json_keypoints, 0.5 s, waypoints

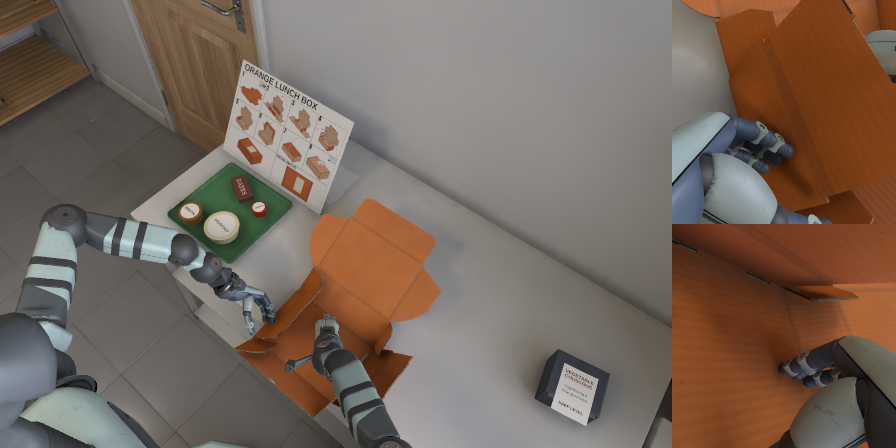R 521 -21 13, 2 3 -100, 75 66 4, 81, tips 12 -11 102, 18 81 107, 3 88 105, -11 90 103. L 444 105 77, -38 -69 -61, -83 -3 55, 58, tips 13 -3 105, 18 -72 106, 4 -76 105, -10 -76 102. Base. Camera 199 -331 1166, 44 37 -82, 64 -77 0
{"right": {"points": [518.6, -24.2, 132.5, 483.7, -53.8, 10.7, 559.2, 12.6, 14.5], "thumb": [12.3, -11.4, 102.3], "index": [17.6, 80.6, 106.7], "middle": [2.9, 87.8, 104.9], "ring": [-10.5, 90.4, 102.5]}, "left": {"points": [489.3, 187.9, 150.3, 410.9, 103.5, 98.8, 476.1, 105.6, 55.6], "thumb": [13.0, -3.0, 104.7], "index": [17.5, -71.8, 106.1], "middle": [3.6, -75.7, 105.1], "ring": [-10.4, -76.4, 102.2]}, "base": [0.0, 0.0, 0.000]}

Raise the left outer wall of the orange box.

{"right": {"points": [516.4, -26.3, 121.7, 485.9, -51.7, 0.4, 551.4, 6.2, 3.3], "thumb": [12.4, -5.6, 104.4], "index": [17.7, 85.2, 105.5], "middle": [3.0, 86.8, 106.0], "ring": [-10.5, 90.3, 102.5]}, "left": {"points": [438.9, 245.4, 128.7, 391.3, 132.5, 95.9, 464.2, 141.9, 59.8], "thumb": [12.9, -2.8, 104.7], "index": [19.6, -79.0, 105.3], "middle": [4.1, -75.2, 105.0], "ring": [-10.4, -76.3, 102.3]}, "base": [0.0, -0.3, 0.000]}
